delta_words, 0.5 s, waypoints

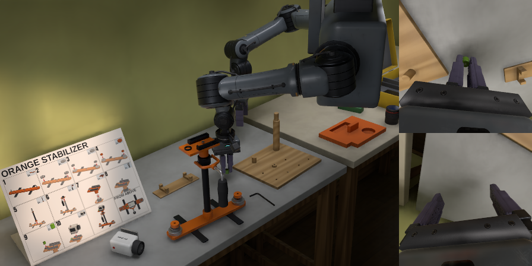R 116 945 1956, 0 100 0, -24 0 -97, 94. L 38 1010 1673, 0 100 0, -98 0 -18, 14. Base. Camera 1049, -3 46 89, 100 6 0

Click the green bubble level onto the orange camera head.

R left 1 L left 19 up 115 near 46 cw 33 close 14 B500500500
